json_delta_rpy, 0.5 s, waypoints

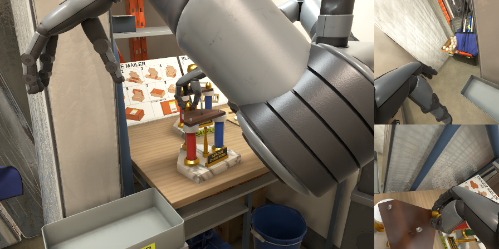R 485 -35 196, 0 -1 -100, 93 38 0, 17, tips 17 30 123, 25 63 124, 6 63 125, -13 42 57. L 292 441 408, 0 -1 -100, -64 -77 1, 96, tips 17 13 122, 29 -106 123, 6 -107 125, -18 -107 121. Base. Camera -138 667 509, 62 -69 -38, -75 -66 -3

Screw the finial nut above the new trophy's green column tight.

{"right": {"position": {"x": 1.9, "y": -0.7, "z": 1.0}, "rotation": {"roll": -0.1, "pitch": -0.5, "yaw": -60.0}, "grip": 0.02, "thumb": {"thumb_x": 0.7, "thumb_y": 10.3, "thumb_z": -2.8}, "index": {"index_x": 0.0, "index_y": -6.3, "index_z": -1.8}, "middle": {"middle_x": 0.0, "middle_y": -6.6, "middle_z": -2.4}, "ring": {"ring_x": 0.1, "ring_y": -0.2, "ring_z": 0.2}}, "left": {"position": {"x": -0.3, "y": -0.2, "z": 0.2}}}
